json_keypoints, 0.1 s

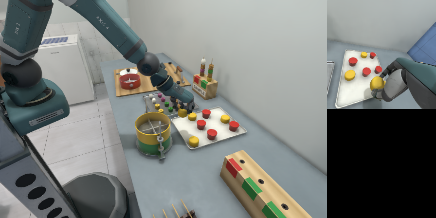R 467 -414 977, 19 12 -97, 42 -91 -3, 20, tips 15 22 124, 15 71 125, 6 44 70. Base. Camera 38 -767 1382, 55 60 -58, 73 -69 -2
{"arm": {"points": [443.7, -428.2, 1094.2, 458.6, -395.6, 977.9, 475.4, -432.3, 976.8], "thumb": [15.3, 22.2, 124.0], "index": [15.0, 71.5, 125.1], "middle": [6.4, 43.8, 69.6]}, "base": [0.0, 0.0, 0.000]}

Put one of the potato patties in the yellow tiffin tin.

{"arm": {"points": [407.2, -404.5, 1122.5, 425.3, -378.8, 1006.0, 435.4, -402.3, 1005.2], "thumb": [15.4, 24.8, 123.8], "index": [15.3, 68.2, 124.5], "middle": [6.3, 43.8, 69.5]}}
